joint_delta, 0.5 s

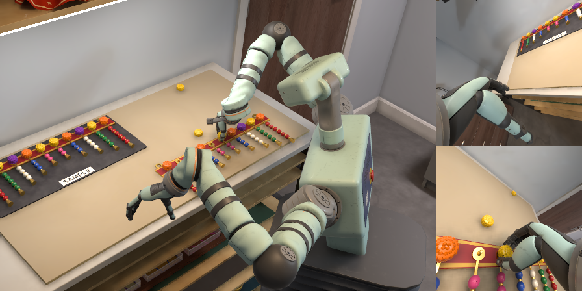R joints 133 61 -109 130 -130 116 -65, 452 -194 38, 0 0 -100, 43 -90 0, 22, tips 13 21 104, 18 55 105, 3 56 105. L joints 137 111 -95 123 115 -98 87, 476 374 181, 0 0 -100, -96 -29 0, 81, tips 13 10 103, 18 -89 104, 3 -90 105. Torso joints 132. Base. Camera 112 1371 1227, 17 -77 -61, -96 -28 9

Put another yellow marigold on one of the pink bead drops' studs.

R497500499502498499504506t500497500i500503500m500503500 B500500500
